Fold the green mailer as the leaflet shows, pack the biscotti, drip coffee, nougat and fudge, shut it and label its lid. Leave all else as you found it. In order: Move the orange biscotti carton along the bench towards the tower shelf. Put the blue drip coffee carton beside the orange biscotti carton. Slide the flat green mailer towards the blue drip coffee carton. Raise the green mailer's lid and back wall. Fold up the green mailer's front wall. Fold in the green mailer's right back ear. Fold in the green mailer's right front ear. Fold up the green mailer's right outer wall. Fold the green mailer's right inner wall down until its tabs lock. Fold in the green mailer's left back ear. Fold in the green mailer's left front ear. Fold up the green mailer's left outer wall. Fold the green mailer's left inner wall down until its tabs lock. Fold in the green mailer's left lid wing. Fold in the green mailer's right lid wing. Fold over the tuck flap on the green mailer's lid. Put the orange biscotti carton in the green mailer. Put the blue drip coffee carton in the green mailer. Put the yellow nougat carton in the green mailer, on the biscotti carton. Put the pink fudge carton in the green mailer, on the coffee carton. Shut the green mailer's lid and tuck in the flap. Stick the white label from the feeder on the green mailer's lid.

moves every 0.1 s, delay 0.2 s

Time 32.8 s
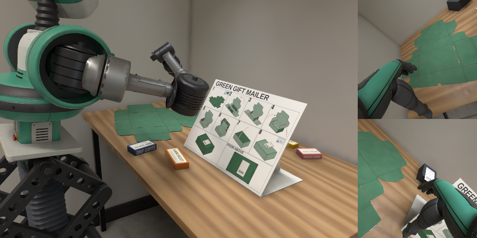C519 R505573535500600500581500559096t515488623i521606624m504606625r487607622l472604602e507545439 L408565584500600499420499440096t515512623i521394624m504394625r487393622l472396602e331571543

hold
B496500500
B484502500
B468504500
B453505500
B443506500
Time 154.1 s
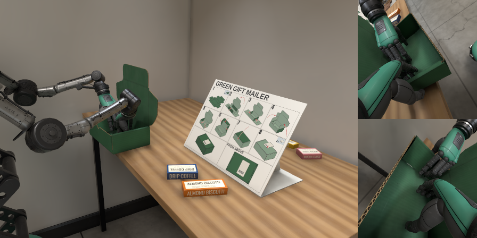C519 R444614530509599507452498588077t514502624i521593626m504594625r487595621l472596606e404578443 L417612559492599509435488575047t515468624i521400626m504411625r487412621l472410609e328576564

Lt500498499i500499500m500502500r500496500l500498499
Lt500497498
Lr500497500
Li500501500
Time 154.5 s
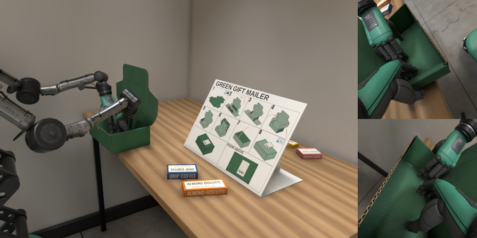C519 R444614530509599507452498588077t514502624i521593626m504594625r487595621l472596606e404578443 L417612559485597517436478574047t516467624i521400626m504411625r487412621l472410609e331574564

Lr500501500
hold
hold
hold
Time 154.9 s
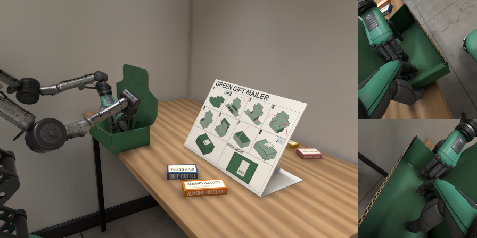C519 R444614530509599507452498588077t514502624i521593626m504594625r487595621l472596606e404578443 L417612559485598517436478574045t516465622i521399626m504411625r487409621l473411609e331574564

hold
Lr500499500
hold
hold
Lr500501500
Lr500501500
hold
hold
Lr500499500
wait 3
Lr500501500
hold
hold
L502501500497500498500
L502499499494500495500r500499500
L503497499492500493500
L503497499492500493500
L503496499491500493500t500497499
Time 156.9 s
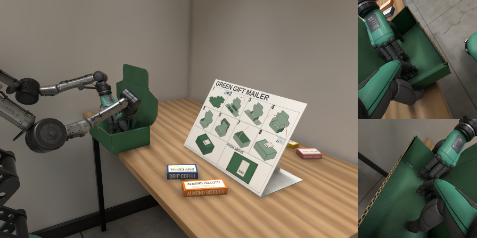C519 R444614530509599507452498588077t514502624i521593626m504594625r487595621l472596606e404578443 L418612559487598514436481574044t516465622i521400626m504411625r487410621l473411609e330575564

L503496499492500494500t500495499i500501501r500501500
L502498499495500496500t501492498i500502501
L502499499t501490497i500503501
Lt501489497i500503501m500503500
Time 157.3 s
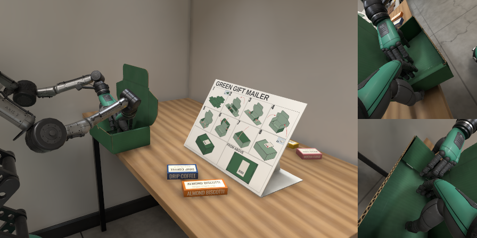C519 R444614530509599507452498588077t514501624i521593626m504594625r487595621l472596606e404578443 L418611558498600502434498575048t515468623i521400626m504411625r487409621l473410609e326577563

Lt502488496
Lt502487496i500502500m500504500
Lt502486496i500502501
Lt502485495i500502500
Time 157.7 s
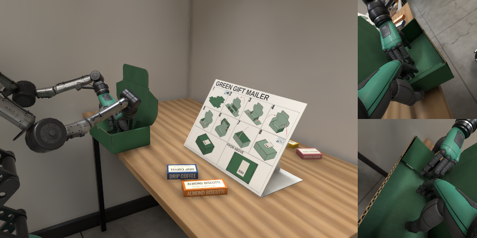C519 R444614530509599507452498588077t514501624i521593626m504594625r487595621l472596606e404578443 L418610558500600500434500575045t515468623i521403627m504412625r487410621l473410609e326577563

Lt502484495i500502501
Lt502484494i500503501m500504500
Lt502483494r500501500
L503500498t502482493i500503500m500505499
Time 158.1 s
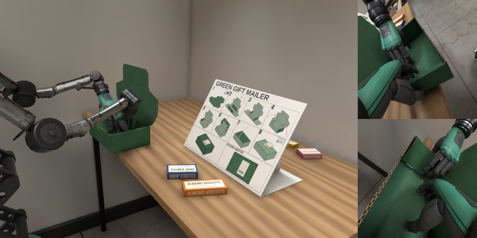C519 R444614530509599507452498588077t514501624i521592626m504594625r487595621l472596606e404578443 L418610558500600500434500575042t515466623i521406627m504413625r487410621l473410609e326577563

Lt503481492
Lt503480492i500502500
Lt503479492i500502501m500504500r500501500l500499500
Lt503479491i500503501m500504500
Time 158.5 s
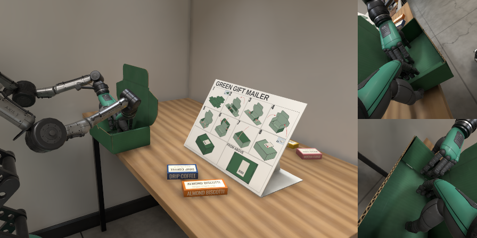C519 R444614530509599507452498588077t514501624i521592626m504594625r487595621l472596606e404578443 L418611558500600501434499575038t515465623i521410628m504415625r487411621l473410609e326577564

Lt503478491i500504501m500505500r500501500
Lt503477490
Lt503476490i500503500
Lt503476489m500504499r500499500
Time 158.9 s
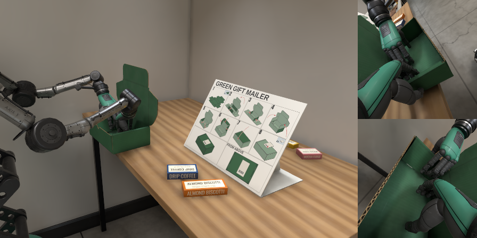C519 R444614530509599507452498588077t514501624i521592626m504594625r487595621l472596606e404578443 L418611559500600501434499575034t516464623i521413629m504416625r487411621l472409609e326577564

Lt503476489i500503500m500505500r500501500l500501500
Lt504475488i500503500m500506499r500503500l500502501
Lt504474487i500504500r500505500
Lt504473486i500504499m500506499r500503500
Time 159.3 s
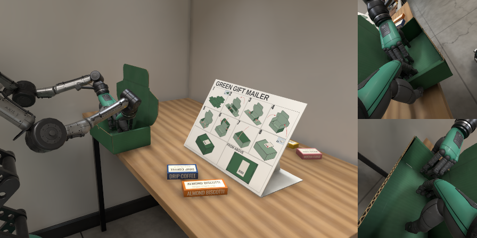C519 R444614530509599508452497588078t514500624i520591626m504594625r487595621l472596606e404578443 L418611559500600501434499575029t516461622i521416629m504417625r487411621l473409609e326577564

Lt504474486i500504499r500499500l500502501
Lt504474486i500504499m500506499l500501500
Lt504473485i500505499m500507499r500499500
L503498497t504471484i500506499r500506500e502501496
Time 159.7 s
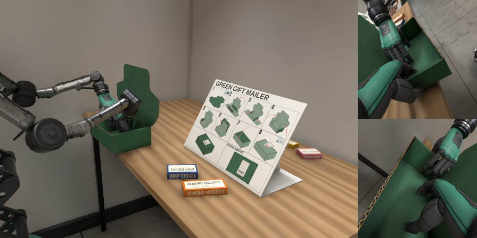C519 R445614530509599508452497588078t514499624i520589626m504594625r487595621l472596606e404578442 L418611559500600501434499575024t516458621i521419628m504420625r488415621l472411609e326577564

L502498498t505470483m500508498
L501497499t505470482i499508499m500510498r500506500
L501497500t505470483m500511498r500498500
L501497501i500509499
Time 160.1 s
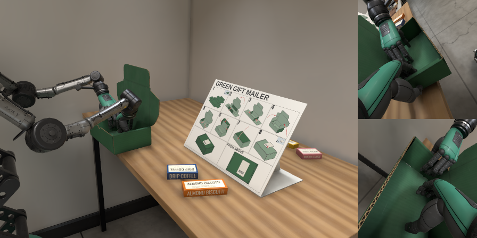C519 R445614530509599508452497588078t514499624i520589626m504594625r487595621l472596606e404578442 L418611559500600501434499575022t516457621i521419627m504420625r487417621l473415610e326578563

L500497501i500509499m500512498r500499500
L500497502i500510498r500505500
L500496502i500511498m501514497
Lt505472483i500512498m501515496r500506500
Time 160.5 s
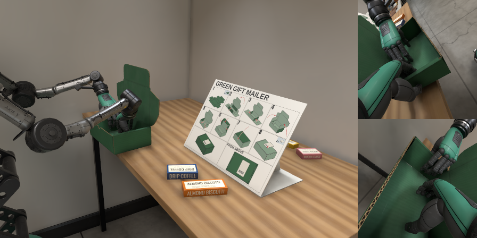C519 R445614530509599508452497588077t514499624i520589626m504594625r487595621l472596606e404578442 L417611560500600500434500575020t516454621i521419627m504419625r487417621l473415610e325578563

Lt505470483i500514498m501518496
Lr500506499
Lt504470483i499512498m500516497r500506499
Lt504469482i499511497m500516496r500505499
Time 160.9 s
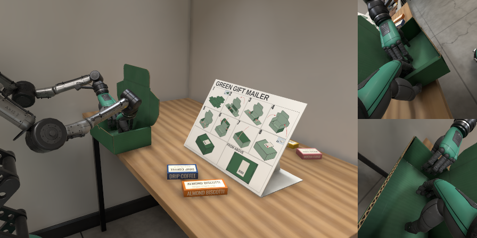C519 R445614530509599508452497588077t515499624i520589626m504594625r487595621l472596606e404578443 L417611560500600500435500576015t516451621i521422626m504421625r487420622l473415610e325578563

Lt504469483r500505500
Lt504467482i500508498m500513496r500504500l500498500
L503497498r500504500
L503498498499500499500t505467480m501514496r500505499l500499500
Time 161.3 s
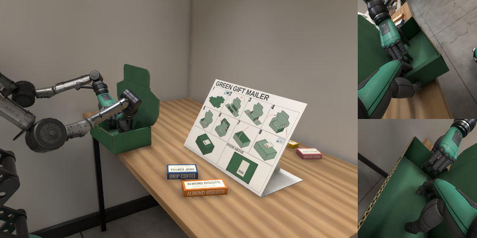C519 R445614530509599508452497588078t515499624i520589626m504594625r487595621l472596606e404578443 L416611561499600501435499576004t516448621i520429625m504428625r487426621l473414610e325578564

L502498499t505467479m501515495l500499500
L501498500r501506499
L501498502l500499500
L500498503
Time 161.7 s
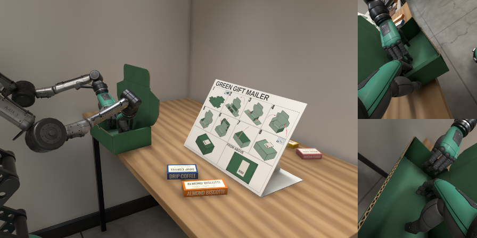C519 R445614530509599508452497588078t514499624i520589626m504594625r487595621l472596606e404578443 L416610561500600500435499576004t516447622i520428625m504427626r487426621l473412610e324578564

L500499502502499502500m501516494
L501500501506499505500
L502501500509499507500
L502502500509499508500
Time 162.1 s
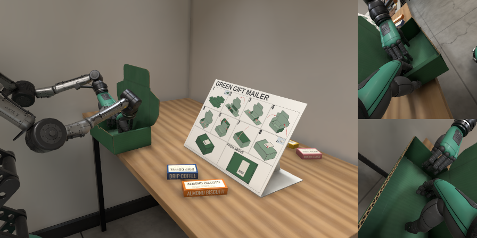C519 R445614530509599508452497588077t514500624i520590626m504594625r487595621l472596606e404578443 L416610561499600501435499576004t516445622i520427625m504426626r488425622l473412610e325577564

L501503501507499506500
hold
hold
L500505502
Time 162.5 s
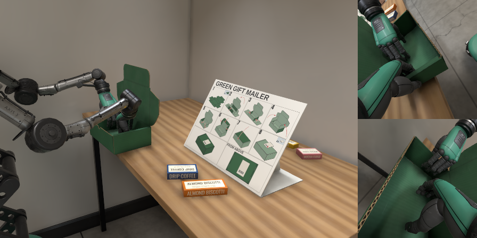C519 R445614530509599508452497588077t514500624i520590626m504594625r487595621l472596606e404578443 L416610561491599511436485575004t516446622i520427625m504426625r488426621l473412610e328575564

L500506502t502474485i500505500m500514496r500506499
L500507502t501481490i501500501m500512497r500505499l500498500
L500508502t501485492i501499500m500511497r500504499
Lt500487494i500499500m500510497
